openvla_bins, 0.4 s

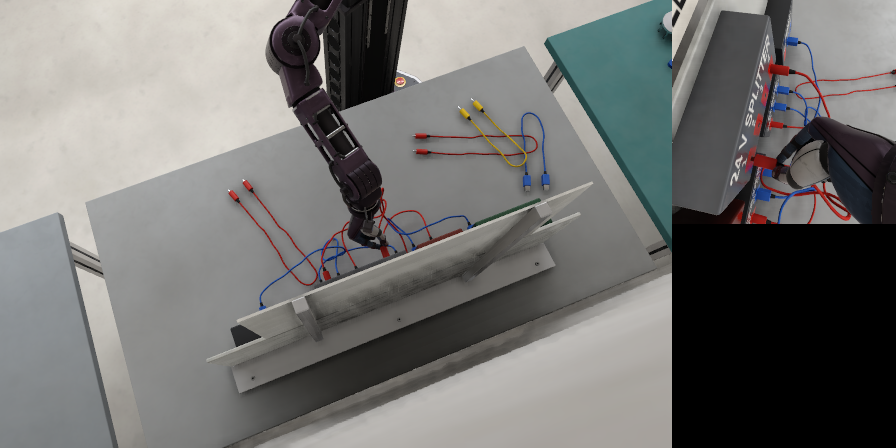R 95 44 1088, 69 50 53, -71 29 65, 0, tips 11 31 104, 13 49 106, 5 36 63, -9 34 55, -18 33 50. Base. Camera 2058, -2 -30 -95

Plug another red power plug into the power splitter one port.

131 136 125 128 129 127 0 130 132 126 130 125 126 128 128 126 128 128 126 128 128 126 128 128 128
